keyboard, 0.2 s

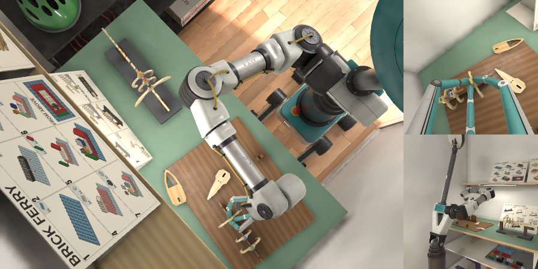R 94 1320 -119, -44 84 -32, 28 47 83, 4, tips 0 -8 198, 9 6 200, -6 3 198. Base. Camera 1468, 0 99 12, 100 0 0

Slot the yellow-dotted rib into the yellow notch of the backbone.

> a8 r38 w12 x4
